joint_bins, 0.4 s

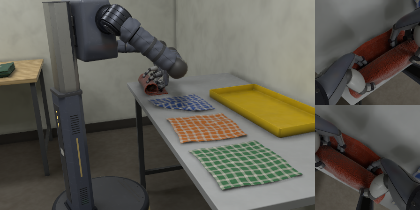R joints 45 23 -68 96 69 -82 89, 379 35 40, -68 50 -53, 56 -11 -82, 42, tips 15 14 125, 24 71 125, 6 69 125, -10 43 56, -22 41 51. L joints 48 30 -59 80 73 -102 27, 424 155 41, -84 10 -53, -49 30 82, 42, tips 15 -15 125, 24 -72 125, 6 -71 125, -10 -43 56, -22 -42 51. Torso joints 732. Base. Camera -541 -1517 530, 50 81 -32, 85 -53 -4

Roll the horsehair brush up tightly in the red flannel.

142 132 102 169 52 122 167 192 127 97 132 129 155 131 129 156 131 128 127 134 127 127 132 110 159 140 188 101 190 132 193 127 160 133 129 104 130 128 102 131 128 130 132 128 129 132 128 128 128 128
